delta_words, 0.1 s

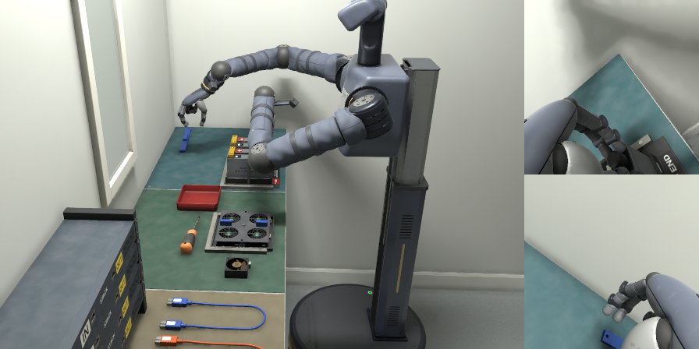R -252 723 1882, 0 100 0, -100 0 3, 42, tips 15 19 124, 24 75 126, 7 75 125, -10 40 66, -21 39 59. L 27 760 1850, -2 100 5, -5 5 -100, 15, tips 15 -31 125, 24 -60 126, 6 -62 125, -10 -43 56, -22 -42 51. Base. Camera 874, 0 45 90, 100 0 0

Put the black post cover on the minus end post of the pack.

R open 1t500500500i500500500m500500500r500499500l500500500 L right 0 open 13t500505499i500490499m500493500r500503503l500501503
